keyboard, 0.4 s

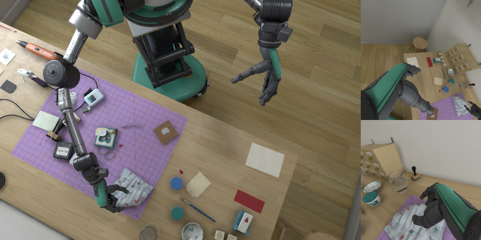R -227 987 -51, 65 74 -17, -25 0 -97, 32, tips 15 14 124, 15 79 126, 6 44 75, -10 40 66, -22 39 60. L 204 657 272, -59 64 -49, -80 -43 41, 96, tips 15 12 123, 21 -106 124, 4 -106 125, -13 -107 122, -28 -104 102. Camera 1046, 0 96 27, 100 0 0

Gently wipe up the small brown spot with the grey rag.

R> d13 f28 s15 q3 x1
